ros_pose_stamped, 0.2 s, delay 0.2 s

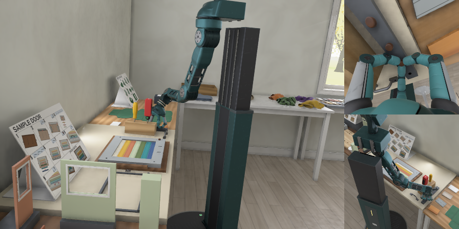R 201 -388 815, 0 0 -100, -99 -17 0, 9, tips 0 -13 135, 11 6 135, -11 7 135. Base. Camera 731 1417 1379, -32 -92 -24, -95 31 7
pose: {position: {x: 0.2009, y: -0.3877, z: 0.8148}, orientation: {x: -0.765, y: 0.644, z: -0.001, w: 0.001}}
gripper: {position: 0.0088}
thumb: {thumb_x: 0.0000, thumb_y: -0.0126, thumb_z: 0.1353}
index: {index_x: 0.0109, index_y: 0.0063, index_z: 0.1353}
middle: {middle_x: -0.0113, middle_y: 0.0065, middle_z: 0.1354}
base: {forward: 0.0000, left: 0.0000, turn_left: 0.000}

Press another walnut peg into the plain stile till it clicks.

pose: {position: {x: 0.2009, y: -0.3878, z: 0.8187}, orientation: {x: -0.765, y: 0.644, z: 0.000, w: 0.001}}
gripper: {position: 0.0000}
thumb: {thumb_x: 0.0000, thumb_y: -0.0086, thumb_z: 0.1325}
index: {index_x: 0.0056, index_y: 0.0027, index_z: 0.1316}
middle: {middle_x: -0.0052, middle_y: 0.0030, middle_z: 0.1315}
